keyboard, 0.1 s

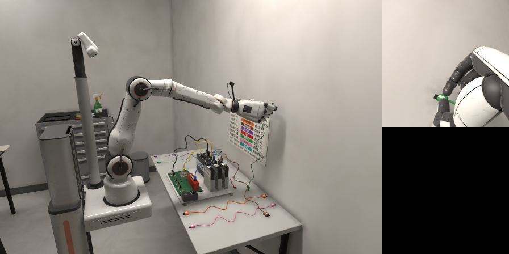R 424 265 1231, 82 13 56, 56 7 -83, 0, tips 25 50 155, 26 79 157, 9 64 89, -15 61 79, -31 60 72. Base. Camera 814, 0 29 96, 100 1 0

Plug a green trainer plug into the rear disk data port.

> d3 s17 k1 q2 j2 x1
